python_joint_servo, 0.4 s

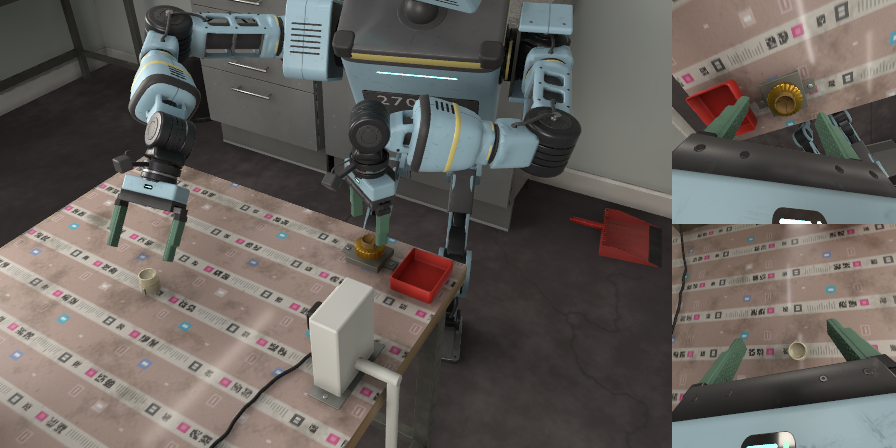R joints -31 125 56 92 -114 45 58, 698 -398 859, 68 -8 -72, -13 -99 -1, 110. L joints 122 8 -80 86 -94 99 -151, 513 -26 838, 1 -1 -100, -76 -65 0, 90. Torso joints 276. Base. Camera 1436 194 1575, -76 -23 -61, -27 96 -3
right.servo_j([-0.549, 2.175, 0.982, 1.610, -1.989, 0.791, 1.016])
right.gripper.move(0.110)
left.servo_j([2.131, 0.132, -1.399, 1.502, -1.640, 1.725, -2.643])
left.gripper.move(0.090)
torso.move(0.276)
base.move(0.000, 0.000, 0.000)

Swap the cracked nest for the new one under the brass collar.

right.servo_j([-0.549, 2.176, 0.983, 1.611, -1.989, 0.792, 1.017])
left.servo_j([2.128, 0.126, -1.405, 1.499, -1.647, 1.723, -2.661])
